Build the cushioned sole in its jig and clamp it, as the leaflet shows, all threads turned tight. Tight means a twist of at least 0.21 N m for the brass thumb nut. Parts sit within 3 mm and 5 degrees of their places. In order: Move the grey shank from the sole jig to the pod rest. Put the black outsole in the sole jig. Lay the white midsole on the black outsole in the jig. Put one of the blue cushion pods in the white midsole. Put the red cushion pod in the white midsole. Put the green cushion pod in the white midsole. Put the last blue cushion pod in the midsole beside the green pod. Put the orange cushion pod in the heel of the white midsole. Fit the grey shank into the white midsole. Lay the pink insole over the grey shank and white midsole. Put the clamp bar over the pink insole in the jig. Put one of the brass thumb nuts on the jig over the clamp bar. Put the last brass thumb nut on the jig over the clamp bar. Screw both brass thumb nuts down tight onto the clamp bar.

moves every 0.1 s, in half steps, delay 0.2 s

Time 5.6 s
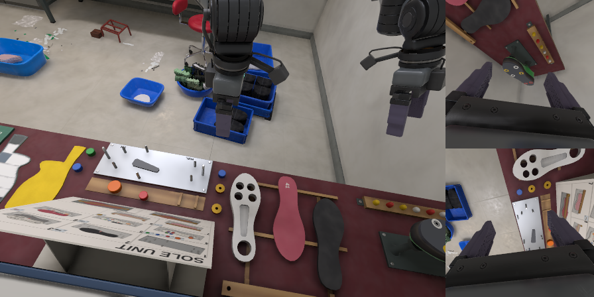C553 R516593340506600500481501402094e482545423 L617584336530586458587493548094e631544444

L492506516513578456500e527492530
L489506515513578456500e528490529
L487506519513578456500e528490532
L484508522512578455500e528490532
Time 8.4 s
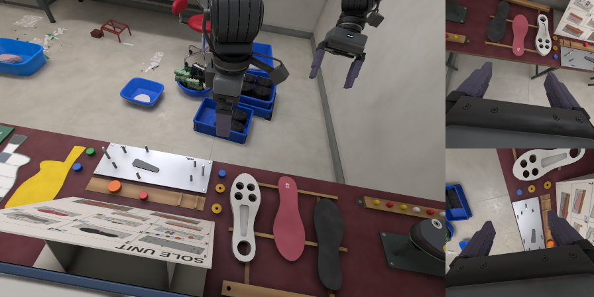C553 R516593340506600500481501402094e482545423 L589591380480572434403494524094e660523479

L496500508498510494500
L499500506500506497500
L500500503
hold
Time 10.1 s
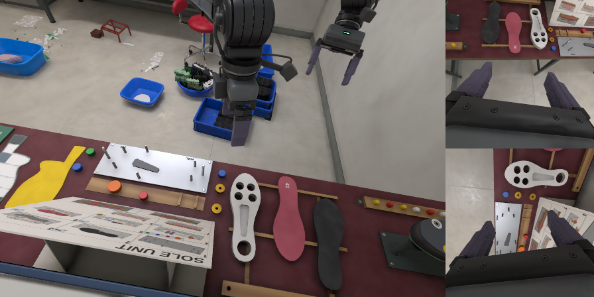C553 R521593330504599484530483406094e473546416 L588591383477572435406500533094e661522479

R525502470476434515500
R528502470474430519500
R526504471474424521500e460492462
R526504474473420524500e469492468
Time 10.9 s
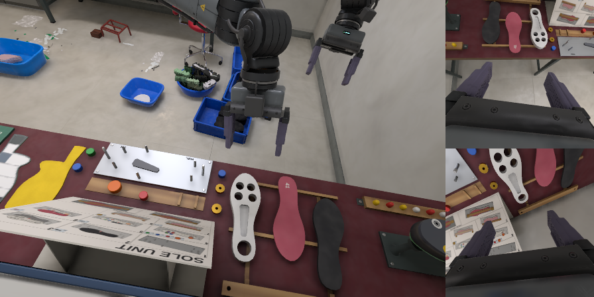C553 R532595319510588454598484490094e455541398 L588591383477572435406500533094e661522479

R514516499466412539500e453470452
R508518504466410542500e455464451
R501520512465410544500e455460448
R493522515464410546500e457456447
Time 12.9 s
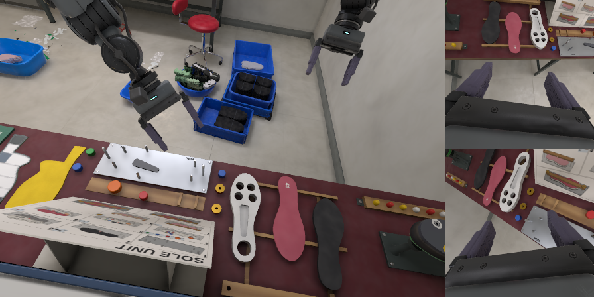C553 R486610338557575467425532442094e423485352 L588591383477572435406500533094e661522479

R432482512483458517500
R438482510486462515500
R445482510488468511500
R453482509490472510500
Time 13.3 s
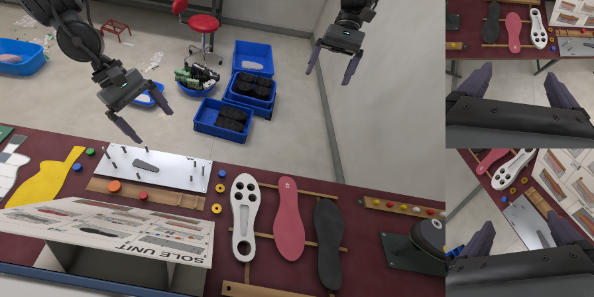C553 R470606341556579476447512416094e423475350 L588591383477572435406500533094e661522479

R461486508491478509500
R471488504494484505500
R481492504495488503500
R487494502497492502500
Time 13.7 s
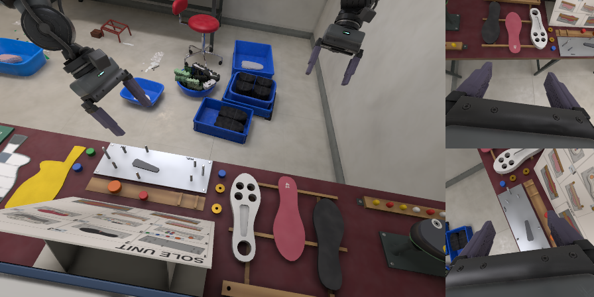C553 R461602343555581481464502407094e424470348 L588591383477572435406500533094e661522479

hold
hold
hold
R500502500 L500502500
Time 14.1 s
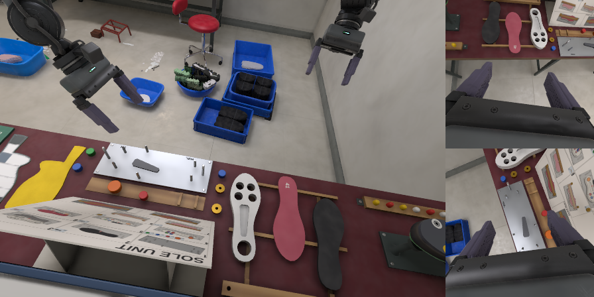C553 R458601344555582482468500405094e424469348 L588591383477572435406500533094e661522479

R500508500e498506504 L500508500e496512505
R500520500e498518504 L500520500e496522505
R503530500500500500500e500530500 L500530500e498532501
R501540502e500538500 L502538499e500538500
R500550500e498548501 L500548500e499544498
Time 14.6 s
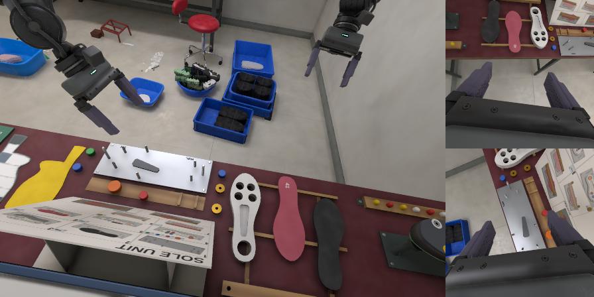C553 R458604344555582482468500405094e423473348 L588594383477572435406500534094e661526480

R500552500e500550503 L498550501e497546500
R500548500e500546500 L500548500e497544500
R499538498e502538499 L500540500e500540500
R500536500e500536500 L499538498e502540499
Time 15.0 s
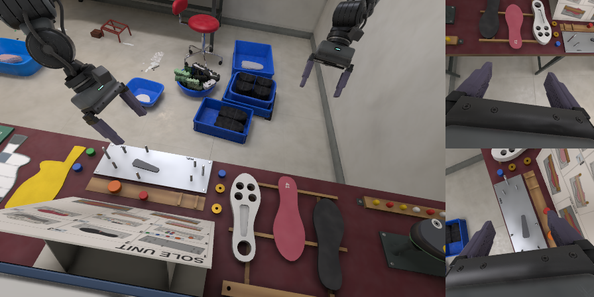C553 R458615344555582482468500405094e423484349 L588605383477572435406500533094e660536480

R500540500e500540500 L500540500e500540500
R500540500e500538500 L500538500e500540500
R498538501e500538500 L500538500e500540500
R500540497e500540500 L500540500e500540500
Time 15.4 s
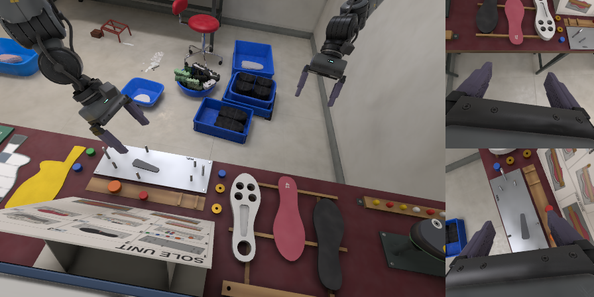C553 R458624344555582482468500405094e423492349 L588614383477572435406500533094e660545480

R500540500e500540500 L500540500e500540500
R501540502e500538500 L500540500e500540500
R500540500e500540500 L500540500e500540500
R500540500e500540500 L500540500e500540500
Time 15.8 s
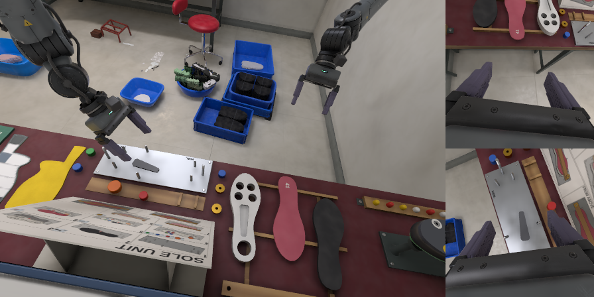C553 R458633344555582482468500405094e423501349 L588623383477572435406500533094e660554480

R500540500e500540500 L500540500e500540500
R500540500e500538500 L500540500e500540500
R500536500e502536499 L500536500e500538500
R500528500e500528497 L500528500e503534500
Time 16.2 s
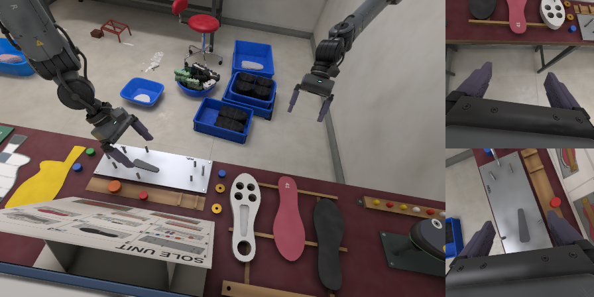C553 R458642344555582482468500405094e423510349 L588632383477572435406500533094e660563480

R498518501e500518497 L500518500e504526502
Le503512500
R500502500
hold
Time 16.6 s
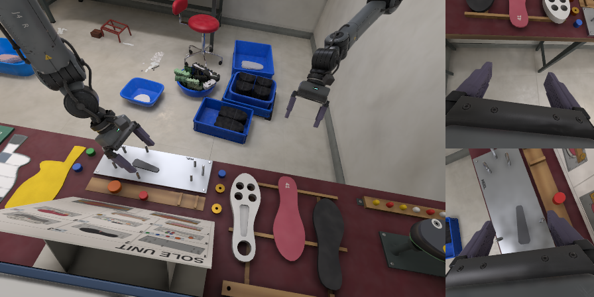C553 R458647344554582482468500405094e423514348 L588637383476572435406500533094e661568480

hold
hold
R500500500500500500460
R500500500500500500460
R500500500500500500460
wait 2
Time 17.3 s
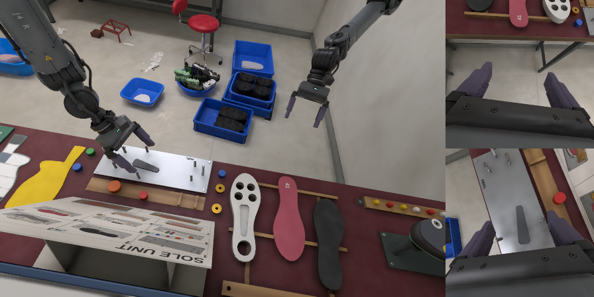C553 R458647344555582482468500405094e423515348 L588637383477572435406500533094e661568480

R500502500500500500460
hold
R500500500
hold
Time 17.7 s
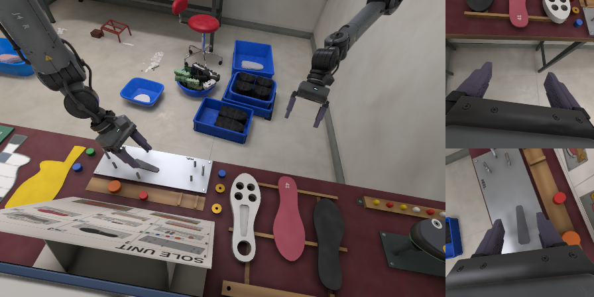C553 R458647344554582482468500405054e423515348 L588637383477572435406500533094e661568480

hold
R500506500
R500530500
R501552502
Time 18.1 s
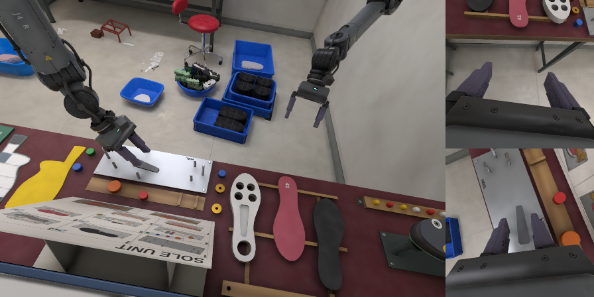C553 R458647344555582482468500405040e423515349 L588637383477572435406500533094e661568480

R501550502
R500536500
R499518498
hold
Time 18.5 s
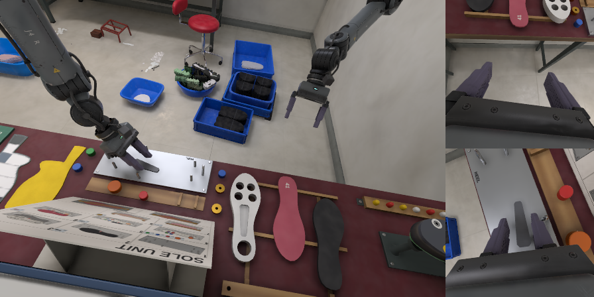C553 R458657344555582482468500405040e423525351 L588637383477572435406500533094e661568480

hold
R501500502500500500460
hold
hold
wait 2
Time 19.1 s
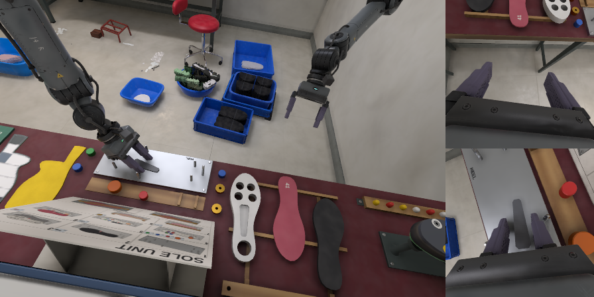C553 R458658344555582482468500405037e423525351 L588637383477572435406500533094e661568480

hold
hold
hold
R510466493500498500500
R523438481500496500500
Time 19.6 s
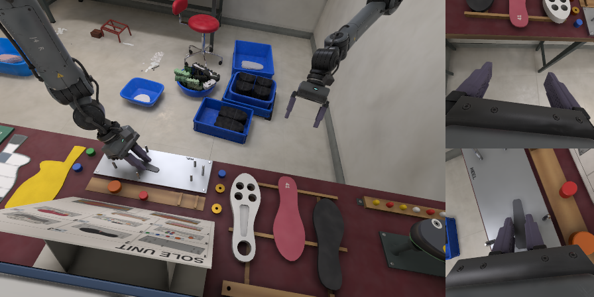C553 R458658344555582482468500405023e423525351 L588637383477572435406500533094e661568480

R548446458500492500500
R572470443500488500500
R586488438500486500500
R587498435500486500500
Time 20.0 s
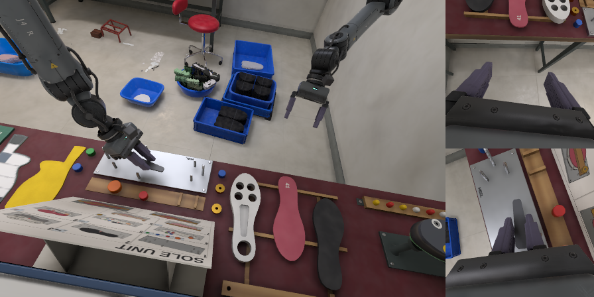C553 R471647334556582486475500403023e424515348 L588637383477572435406500533094e661568480

R585502434500488500500
R582504436500488500500
R567514449501490502500
R548526463501492502500
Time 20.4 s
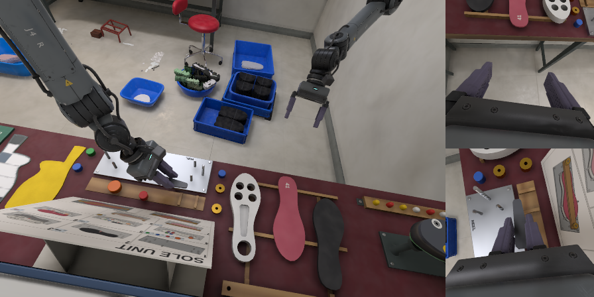C553 R487648322557582490484500401023e425520347 L588637383477572435406500533094e661568480

R524530483
R506530495
R498528501
R498526501
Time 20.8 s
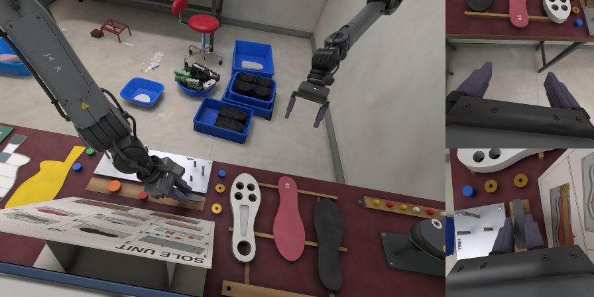C553 R494655317556582493487500401023e427530346 L588637383477572435406500533094e661568480

R500516500
hold
R500500500
hold
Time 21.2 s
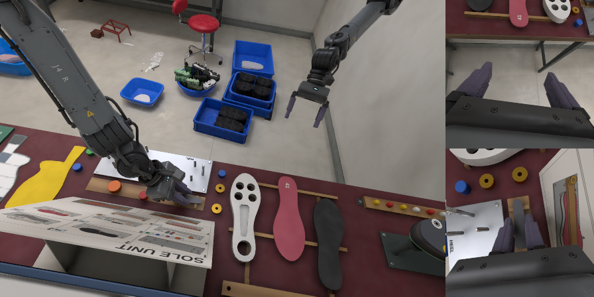C553 R494657317556582493487500401023e428533347 L588637383477572435406500533094e661568480

R500500500500500500511
hold
hold
hold
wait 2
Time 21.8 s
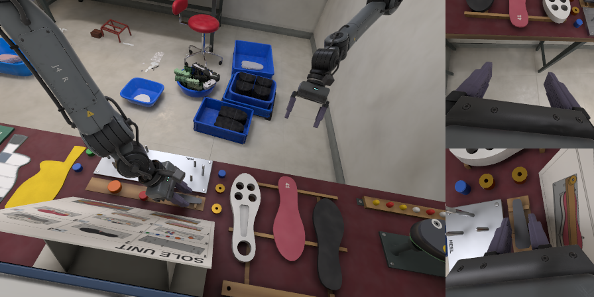C553 R494657317556582493487500401034e428533347 L588637383477572435406500533094e661568480

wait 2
R512468499499504498500
R526442496499512498500
R546450492499522498500
R567472491500530497540
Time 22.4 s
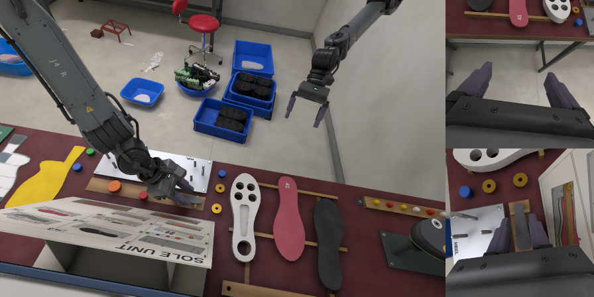C553 R497651316557582490483500401034e427528346 L588637383477572435406500533094e661568480

R580486492500534497540
R581490489500536497540
R575490488499536498540
R575490488498536497540
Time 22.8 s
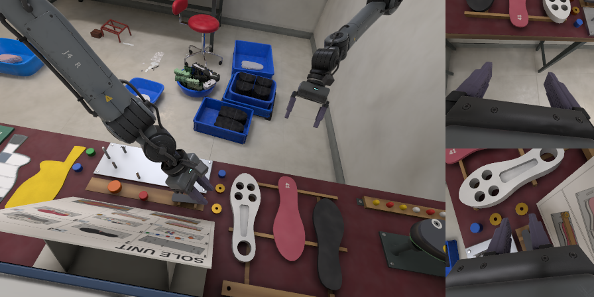C553 R515646314553581474456501410042e428533346 L588637383477572435406500533094e661568480

R575490488498534497527
R574492486499534498500
R574490484499536498500
R575490481498536497500
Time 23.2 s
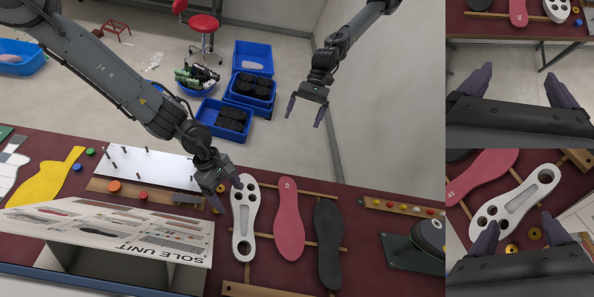C553 R529645311547580462436500423076e433546347 L588637383477572435406500533094e661568480

R572492480496536498500
R571492476497536500500
R570490474499534498500
R571490471497534500500
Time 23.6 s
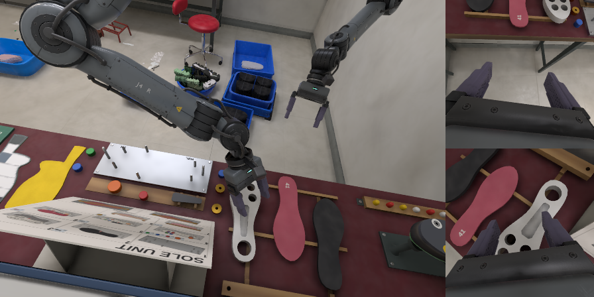C553 R545643307535578449417500444076e444562348 L588637383477572435406500533094e661568480

R568492468497536500500
R570492467497536500500
R569490465497534500500
R569490463497534500500
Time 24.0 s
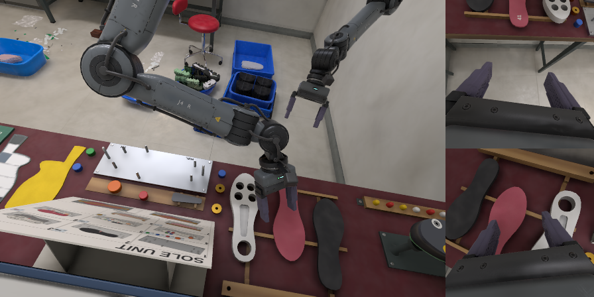C553 R563641299519577439404500471076e463576347 L588637383477572435406500533094e661568480

R567490459497536500500
R567490459497536500500
R567490459497534500500
R567490459497534500500
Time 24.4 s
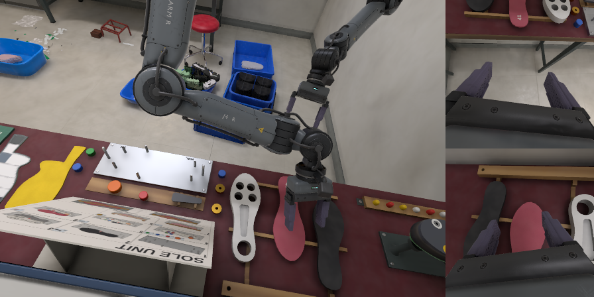C553 R578639290502576435400500497076e487580342 L588637383477572435406500533094e661568480

R567490459497534500500
R565492461497534500500
R549506469497528500500
R533518481498518501500
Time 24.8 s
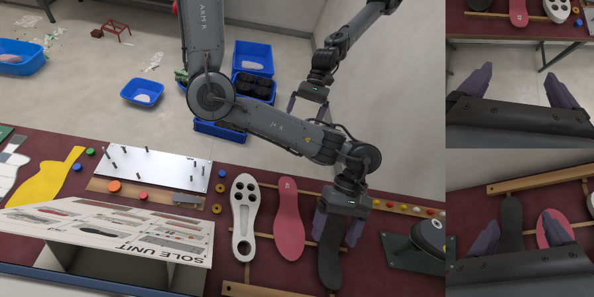C553 R591637282487575435402501520076e513577341 L588637383477572435406500533094e661568480

R514518492498508501500
R505508497
R500502497500500500500
hold
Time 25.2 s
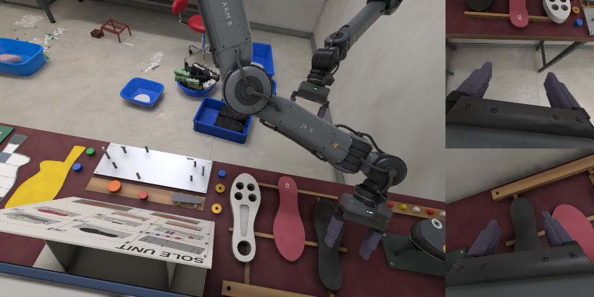C553 R595640280481574435404501529076e524575344 L588637383477572435406500533094e661568480

hold
hold
R496528501
R492556503
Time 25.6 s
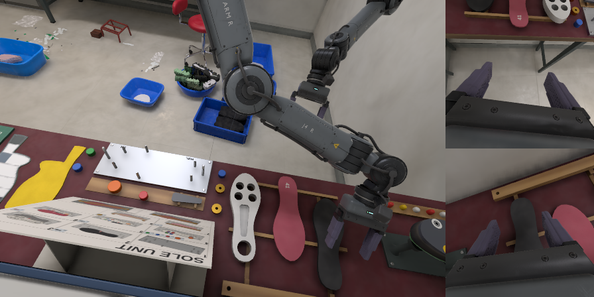C553 R595640279481574435404500529076e524575344 L588637383477572435406500533094e661568480

R494566505502498499500
R500562503
R500550500
R500532500
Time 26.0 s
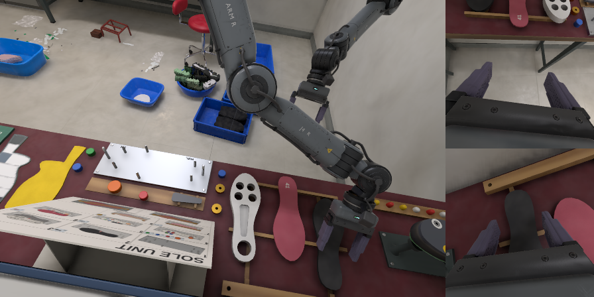C553 R594653280482574436404501528076e529576348 L588637383477572435406500533094e661568480

R500516500
hold
hold
R500500500500500500460
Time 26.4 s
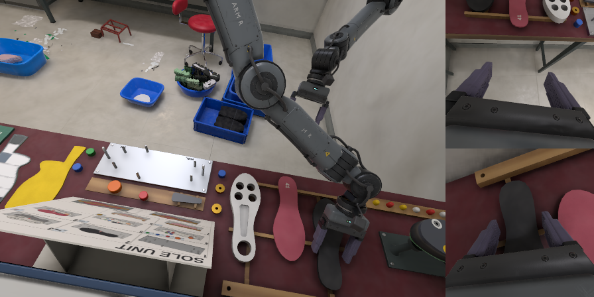C553 R594657280482574436404501528076e532575350 L588637383477572435406500533094e661568480

R500500500500500500460
R500500500500500500460
hold
R500500500500500500460
R500500500500500500490
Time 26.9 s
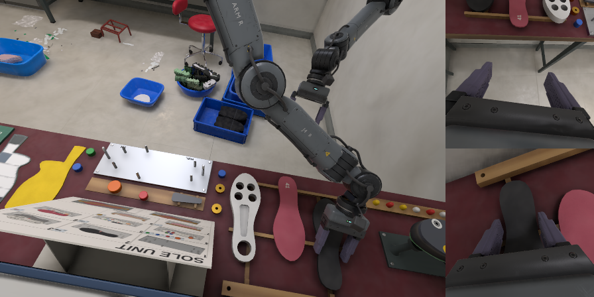C553 R594657280482574436404501528055e532575350 L588637383477572435406500533094e661568480

R500500500500500500490
R500500500500500500490
R500500500500500500490
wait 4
R500464500
R496428501
R483408500500494500500
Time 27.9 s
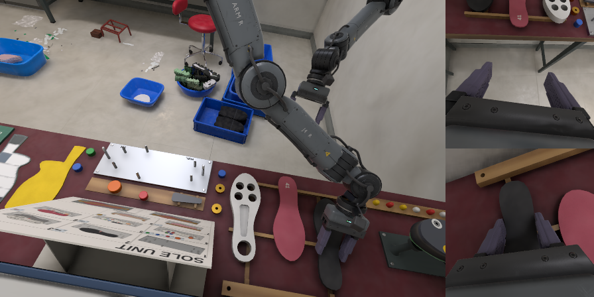C553 R595654280482574436404501528053e530576349 L588637383477572435406500533094e661568480

R466408504500488500500
R442424512500480500500
R421448517500472500500
R409474521501466502500e357512504
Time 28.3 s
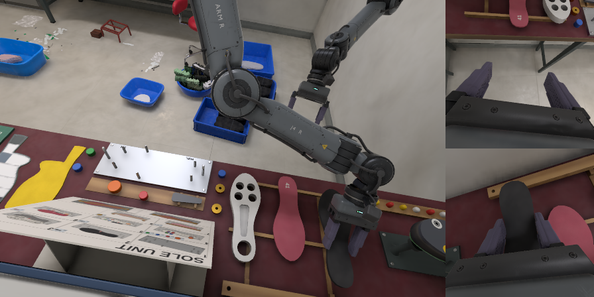C553 R590637281487574435402501521053e508577340 L588637383477572435406500534094e661568480

R405492522503464500500e360512524
R404500524503464500500
R405500522500464500500
R407500525500464500500
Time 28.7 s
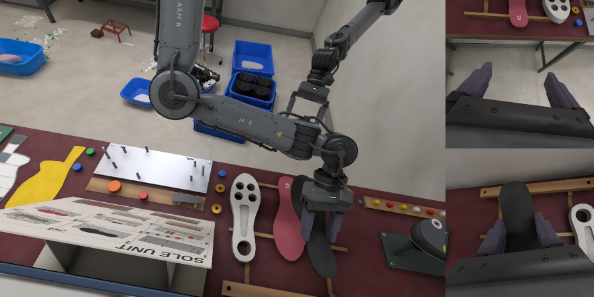C553 R570632286504575434400501496053e477579344 L588637383476572435406500534094e661568480

R408500529500464500500
R408500534501464502500
R411500537501464502500
R413500540501464502500
